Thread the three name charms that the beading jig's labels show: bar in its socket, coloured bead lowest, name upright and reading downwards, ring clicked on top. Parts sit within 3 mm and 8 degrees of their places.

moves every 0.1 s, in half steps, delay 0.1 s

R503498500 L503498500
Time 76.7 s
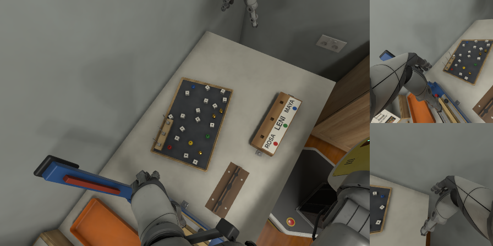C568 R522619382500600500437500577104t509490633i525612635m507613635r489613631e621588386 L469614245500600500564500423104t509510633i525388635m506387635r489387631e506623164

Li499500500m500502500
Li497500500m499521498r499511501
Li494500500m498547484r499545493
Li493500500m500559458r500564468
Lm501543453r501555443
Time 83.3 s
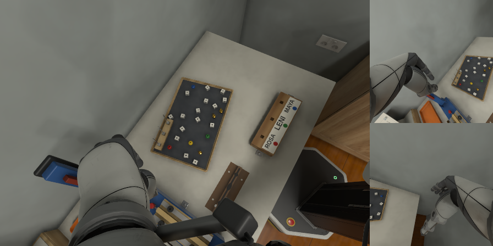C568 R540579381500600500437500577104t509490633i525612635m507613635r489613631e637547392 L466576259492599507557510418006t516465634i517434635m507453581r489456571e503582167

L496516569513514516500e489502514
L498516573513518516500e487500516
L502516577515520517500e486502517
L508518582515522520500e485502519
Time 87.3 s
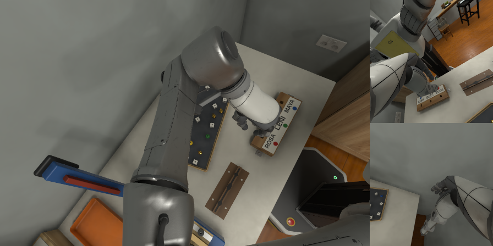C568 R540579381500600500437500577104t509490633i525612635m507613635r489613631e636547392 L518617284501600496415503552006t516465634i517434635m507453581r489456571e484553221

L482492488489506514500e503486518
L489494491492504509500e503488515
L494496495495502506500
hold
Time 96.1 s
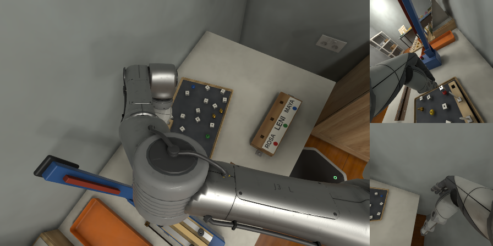C568 R540578381500600500437500577104t509490633i525612635m507613635r489613631e637547392 L455658295497600492524508597000t517458634i517441636m507453577r489456569e480568252

L607494507498462499500
L610500507500462497500
L611502506500462497500
L611502506500460497500e502512520
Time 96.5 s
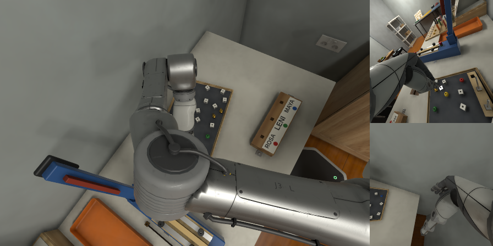C568 R540579381500600500437500577104t509490633i525612635m507613635r489613631e637547392 L478657297499600492497508600000t517458634i517441636m507453577r489456569e480570254

L611502506500460497500
L612502508500462497500
L612502508500462497500
L613502507500460497500
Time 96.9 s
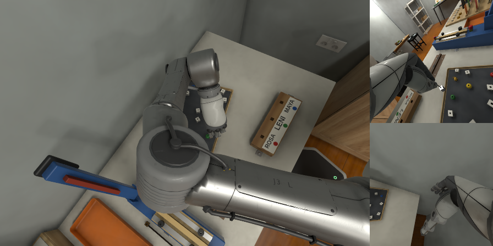C568 R540578381500600500437500577104t509490633i525612635m507613635r489613631e637547392 L502658299501600492469508595000t517458634i517441636m507453577r489456569e481572256

L613502507500460497500
L611502506500462497500e502512517
L609502506500462497500e503510518
L603504506503460497500
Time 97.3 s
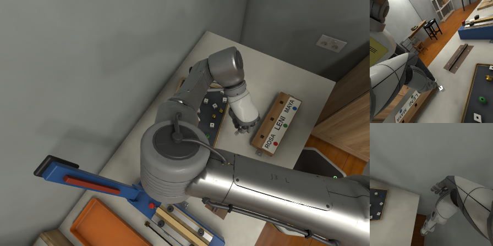C568 R540578381500600500437500577104t509490633i525612635m507613635r489613631e637547392 L526658300503600492443508582000t517458634i517441636m507453577r489456569e481574260

L591508505503460497500
L577512503500462497500
L556518504500466497500
L537520502503472497500
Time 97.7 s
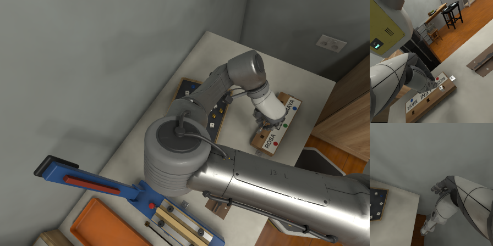C568 R541578381500600500437500577104t509490633i525612635m507613635r489613631e636547391 L544661301505600494423508563000t517458634i517441636m507453577r489456569e481577261

L520518501503482497500
L508512499501494498500
hold
L503500500
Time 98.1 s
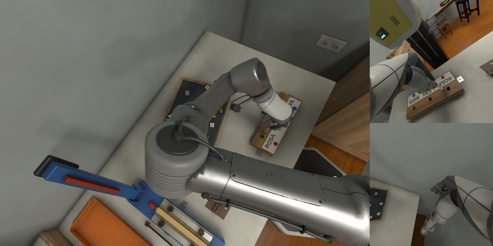C568 R540579381500600500437500577104t509490633i525612635m507613635r489613631e636547391 L547664302507600495417508555000t517458634i517441636m507453577r489456569e481579260

L503500500
hold
hold
hold
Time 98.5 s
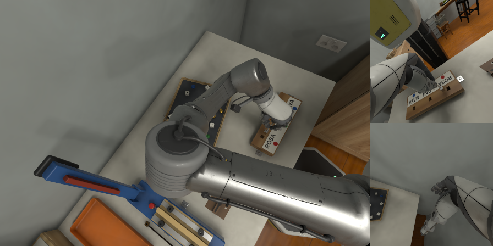C568 R541579381500600500437500577104t509490633i525612635m507613635r489613631e637547392 L547664302507600495417508555000t517458634i517441636m507453577r489456569e481580260

hold
hold
hold
hold
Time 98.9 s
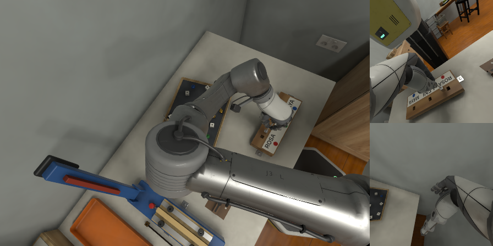C568 R541579381500600500437500577104t509490633i525612635m507613635r489613631e637547392 L547664302507600495417508555000t517458634i517441636m507453577r489456569e481580260

hold
L499500494
L496500492500502500500
L495500491500504500500
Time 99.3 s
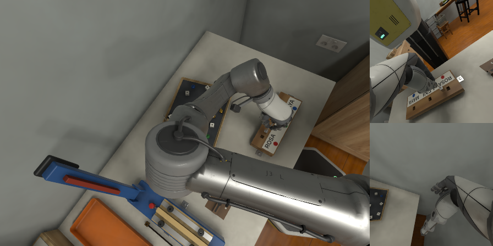C568 R541579381500600500437500577104t509490633i525612635m507613635r489613631e637547392 L547665301507600495417508555000t517458634i517441636m507453577r489456569e480580260

L493502489500506500500
L493502489
L496500492500504500500
L499498494
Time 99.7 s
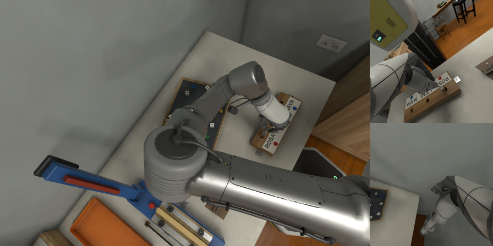C568 R541579381500600500437500577104t509490633i525612635m507613635r489613631e637547392 L545665299507600495419509558000t517458634i517441636m507453577r489456569e480580258

hold
hold
hold
hold
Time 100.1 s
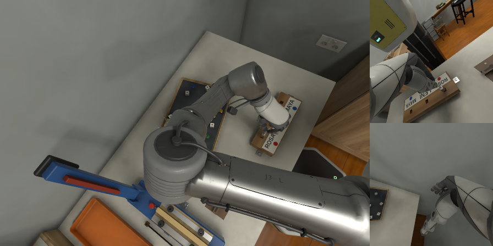C568 R541579381500600500437500577104t509490633i525612635m507613635r489613631e637547392 L545665299507600495419509559000t517458634i517441636m507453577r489456569e480580258

hold
hold
hold
hold
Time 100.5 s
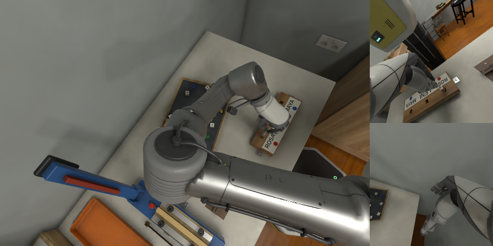C568 R541579381500600500437500577104t509490633i525612635m507613635r489613631e636547391 L545665299507600495419509559000t517458634i517441636m507453577r489456569e480580258

L501500498
L503502497
hold
hold
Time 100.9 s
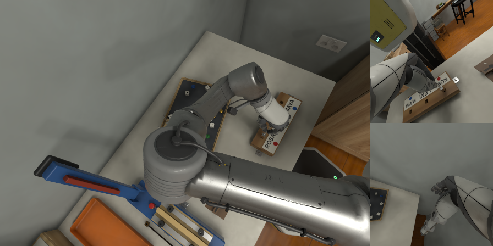C568 R540579381500600500437500577104t509490633i525612635m507613635r489613631e636547391 L545665299507600495419509559000t517458634i517441636m507453577r489456569e480580258

L501506498
L501512498
L503508500
L503502500
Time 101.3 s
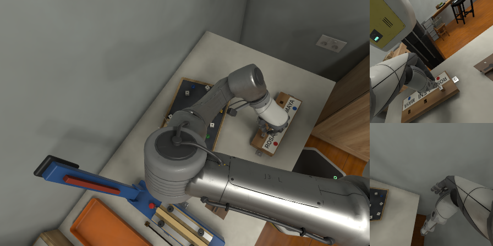C568 R540579381500600500437500577104t509490633i525612635m507613635r489613631e636547391 L545667299507600495420509559000t517458634i517441636m507453577r489456569e480581258

hold
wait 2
L503504500t499499500i500502500
L503508500t500501500i500501500
L503508500i500499500
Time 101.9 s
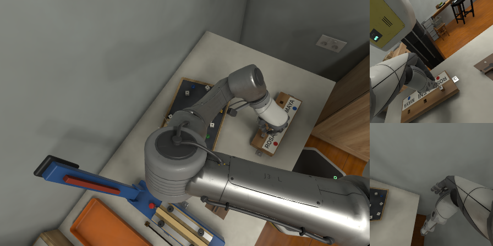C568 R541579381500600500437500577104t509490633i525612635m507613635r489613631e636547391 L545668299507600495420509559000t517458635i517440636m507453577r489456569e480582259

L503504500
L503502500t500501500i500498500
Li500498500
Lt499505500i499495500
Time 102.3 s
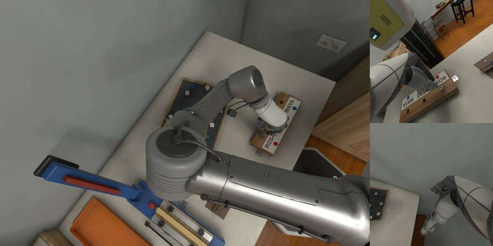C568 R541579381500600500437500577104t509490633i525612635m507613635r489613631e636547391 L545669299507600495420509559000t517459635i517439636m507453577r489456569e480582259

Lt499506500i499495500m500500502r500500501
Lr500500502
Li500497500m500500502
hold
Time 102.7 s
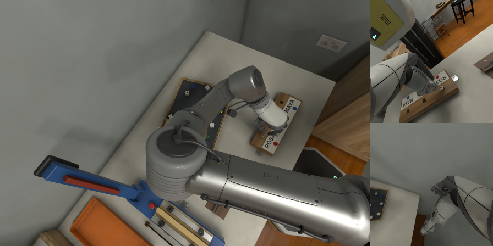C568 R541579381500600500437500577104t509490633i525612635m507613635r489613631e636547391 L545669299507600495420509559005t516465635i517435636m507453579r489456570e480582259

Li500499500m500500501
L501496498
L501480498r500501501
L503462500
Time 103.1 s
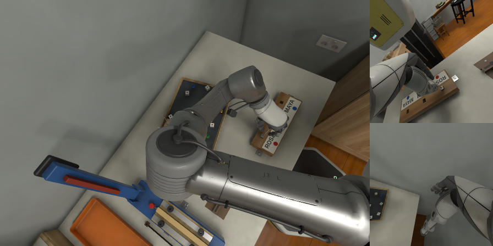C568 R540579381500600500437500577104t509490633i525612635m507613635r489613631e636547391 L545669299507600495419509559006t516465635i517434636m507453580r489456571e480581259

L501440498500510500500
L493426499499522502500e510450510
L465438502499530502500
L434462505500534500500
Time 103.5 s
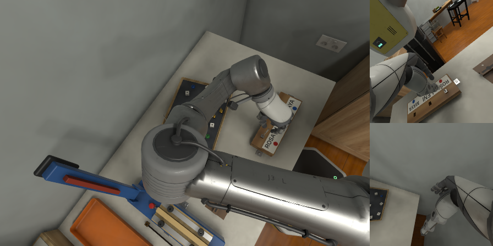C568 R541578381500600500437500577104t509490633i525612635m507613635r489613631e636547392 L543656299506600494426508567006t516465635i517434636m507452580r489457572e481572258

L411484508500536500500
L404496507499538502500
L404502507499538502500
L404502507499536502500
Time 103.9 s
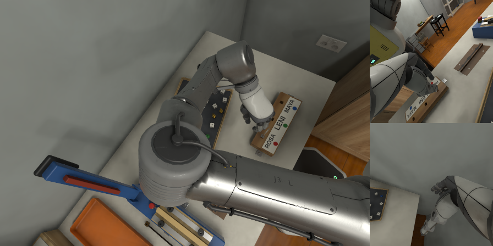C568 R540579381500600500437500577104t509490633i525612635m507613635r489613631e637547392 L524652300506600493447509584006t516465635i517434636m507452580r489457572e481571257

L404502507500536503500
L403504509499538504500
L401504507499538504500e506494518
L401502507500538503500
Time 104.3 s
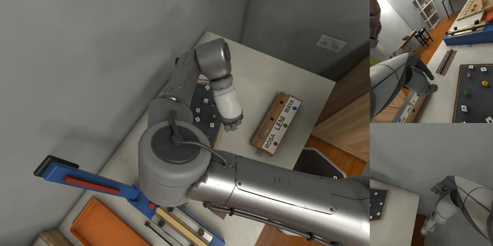C568 R541578381500600500437500577104t509490633i525612635m507613635r489613631e637547392 L502653302504600492472509596006t516465635i517434636m507452580r489457572e481570258

L402502506500538503500
L402502506500536503500e509482520
L402502506499536504500e511480522
L403500509499538504500e507492516
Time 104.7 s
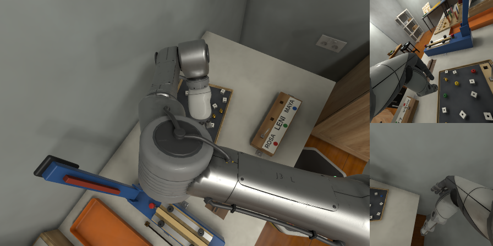C568 R540578381500600500437500577104t509490633i525612635m507613635r489613631e637547392 L480654303502600492499508600006t516465635i517434636m507452580r489457572e483567260

L403502509500538503500e504500511
L402504506500536503500
L405514506502534504500
L412528506502528504500
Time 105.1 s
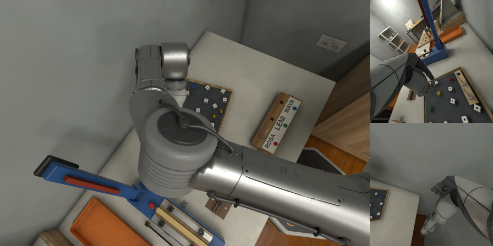C568 R540579381500600500437500577104t509490633i525612635m507613635r489613631e637547392 L459655305499600491525508596006t516465635i517434636m507452580r489457572e483567261

L438550504500516503500
L466566501
L487558500
L498542499
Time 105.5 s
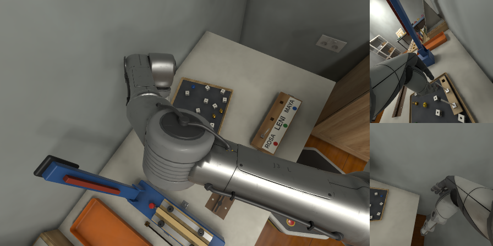C568 R540579381500600500437500577104t509490633i525612635m507613635r489613631e637547392 L447666306498600492534508593006t516465635i517434636m507452580r489457572e482576265

L503520497
L504504498
hold
hold
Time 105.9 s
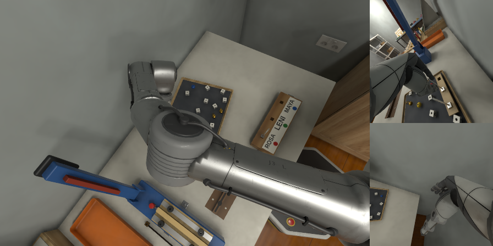C568 R540578381500600500437500577104t509490633i525612635m507613635r489613631e637547392 L447670306497600492535508593006t516465635i517434636m507452580r489457572e482577265

hold
hold
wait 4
L503506500
L503512500
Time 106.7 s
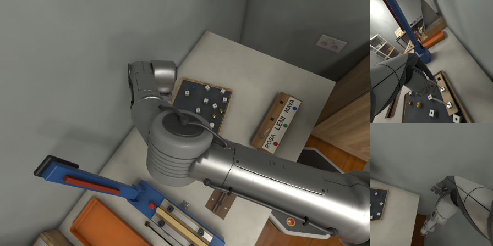C568 R540578381500600500437500577104t509490633i525612635m507613635r489613631e637547392 L447671306497600492535508593006t516465635i517434636m507452580r489457572e482578265

L503508500
hold
L504498498
hold
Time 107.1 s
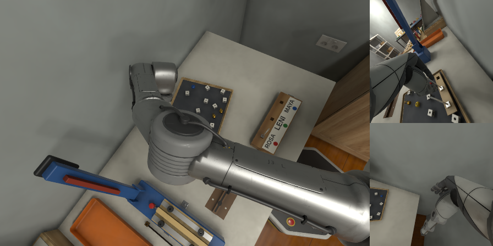C568 R540579381500600500437500577104t509490633i525612635m507613635r489613631e637547392 L447672306497600492535508593006t516465635i517434636m507452580r489457572e482579265

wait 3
Lt501496500i500504500
Lt501494500i500505500
Li501505500
Lt501495500i501506500
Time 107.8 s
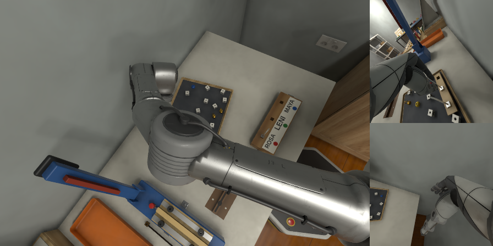C568 R540579381500600500437500577104t509490633i525612635m507613635r489613631e637547392 L447672306497600492535508593000t517461635i517437636m507453580r489457572e482579265

Lt501495500i501505500
Lt501495500i501506500
Lt500498499i500503499
Lm500500499r500499498
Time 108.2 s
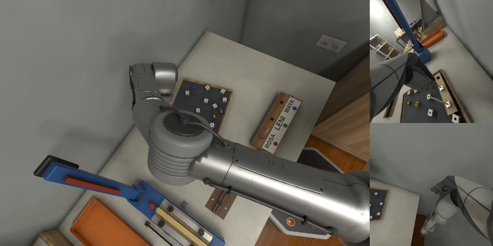C568 R540579381500600500437500577104t509490633i525612635m507613635r489613631e637547392 L447672306497600492535508593000t517458635i518441637m507453580r489457572e482579265

Lm500500498
Lr500499498
Lm500501498
hold
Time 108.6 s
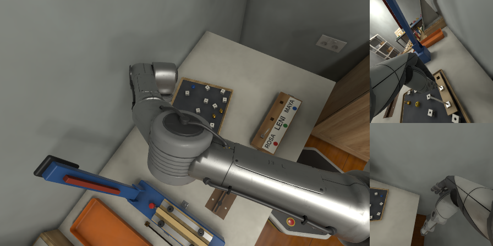C568 R540579381500600500437500577104t509490633i525612635m507613635r489613631e637547392 L447672306497600492535508593000t517459634i517441636m507453578r489456569e482579265

hold
hold
L503494500
L503490500
L503480500
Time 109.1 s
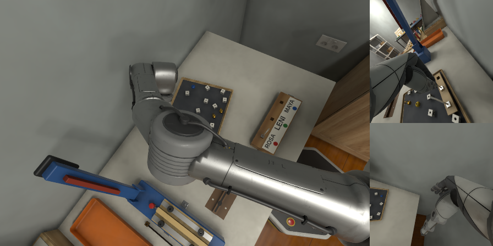C568 R540579381500600500437500577104t509490633i525612635m507613635r489613631e637547392 L447672306497600492535508593000t517459634i517441636m507453577r489456569e482578265

L506468499
L516458500
L530452501
L550452505500490500500
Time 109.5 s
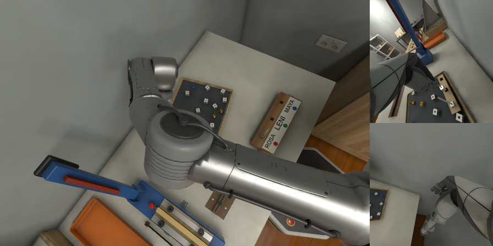C568 R540579381500600500437500577104t509490633i525612635m507613635r489613631e637547392 L450664306497600492535508593000t517459634i517441636m507453577r489456569e482573263

L569458507500480500500
L585472510500472500500e508490519
L596484511498468499500e508500525
L605494513498466499500e507510526
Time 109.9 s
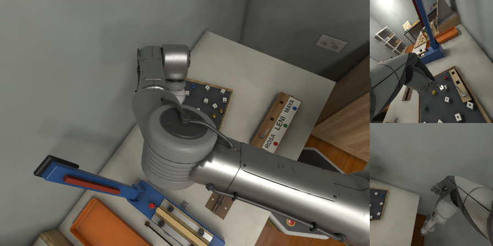C568 R540579381500600500437500577104t509490633i525612635m507613635r489613631e637547392 L467657308498600492516508598000t517459634i517441636m507453577r489456569e483569264

L606500512500464497500e505514525
L606502512500464497500
L606500512500466497500
L608502510500466497500
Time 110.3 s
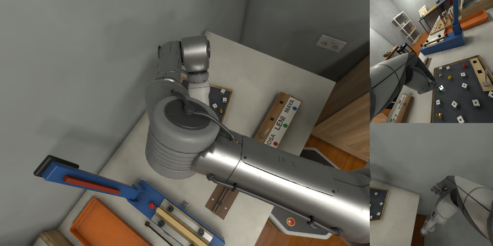C568 R540579381500600500437500577104t509490633i525612635m507613635r489613631e637547392 L490658311500600492491508599000t517459634i517441636m507453577r489456569e484571268

L608502510500464497500
L606502512500464497500
L606502512500464497500
L609502511501464498500e508512522
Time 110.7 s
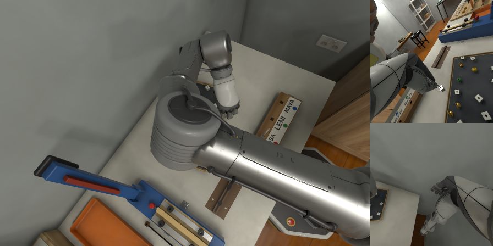C568 R541579381500600500437500577104t509490633i525612635m507613635r489613631e637547392 L512658314502600492465508593000t517459634i517441636m507453577r489456569e485574271

L608502510501466498500e508512522
L608502510500466497500e506516521
L606502512501464496500e508516522
L604504512503464497500
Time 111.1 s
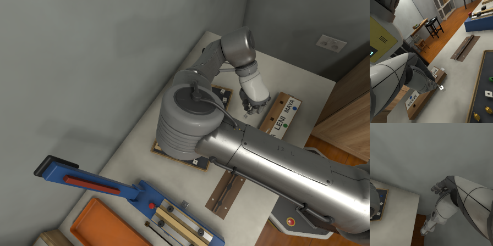C568 R541579381500600500437500577104t509490633i525612635m507613635r489613631e637547391 L535659317504600493443508582000t517459634i517441636m507453577r489456569e487575276

L599504511501464498500
L589508508500464497500
L576514505501466496500
L556518504503470497500
